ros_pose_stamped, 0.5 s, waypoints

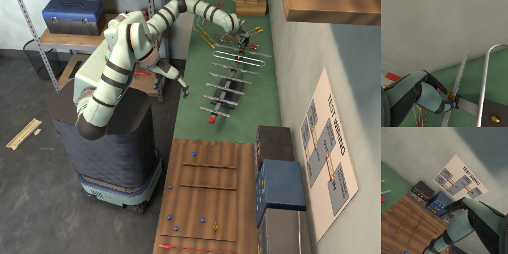R 483 -265 454, 0 0 -100, 100 0 0, 81, tips 13 -10 103, 18 89 104, 3 90 105. L 596 496 118, 0 0 -100, -59 -81 0, 9, tips 14 -24 105, 12 -56 106, 5 -37 63. Base. Camera 767 -949 1134, -20 62 -76, 95 30 -1
right_pose: {position: {x: 0.4833, y: -0.2650, z: 0.4539}, orientation: {x: -0.708, y: -0.706, z: 0.000, w: 0.002}}
right_gripper: {position: 0.0806}
right_thumb: {thumb_x: 0.0126, thumb_y: -0.0104, thumb_z: 0.1033}
right_index: {index_x: 0.0178, index_y: 0.0890, index_z: 0.1043}
right_middle: {middle_x: 0.0034, middle_y: 0.0896, middle_z: 0.1053}
left_pose: {position: {x: 0.5957, y: 0.4958, z: 0.1183}, orientation: {x: -0.951, y: 0.308, z: 0.001, w: 0.002}}
left_gripper: {position: 0.0090}
left_thumb: {thumb_x: 0.0140, thumb_y: -0.0244, thumb_z: 0.1049}
left_index: {index_x: 0.0123, index_y: -0.0556, index_z: 0.1059}
left_middle: {middle_x: 0.0053, middle_y: -0.0366, middle_z: 0.0626}
base: {forward: 0.0000, left: 0.0000, turn_left: 0.000}

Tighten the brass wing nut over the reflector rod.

right_pose: {position: {x: 0.4837, y: -0.2647, z: 0.4538}, orientation: {x: -0.708, y: -0.706, z: 0.000, w: 0.002}}
right_thumb: {thumb_x: 0.0126, thumb_y: -0.0103, thumb_z: 0.1033}
left_pose: {position: {x: 0.5962, y: 0.4958, z: 0.1187}, orientation: {x: -0.917, y: 0.400, z: -0.003, w: 0.002}}
left_gripper: {position: 0.0080}
left_thumb: {thumb_x: 0.0110, thumb_y: -0.0246, thumb_z: 0.1045}
left_index: {index_x: 0.0124, index_y: -0.0528, index_z: 0.1057}
left_middle: {middle_x: 0.0052, middle_y: -0.0366, middle_z: 0.0625}
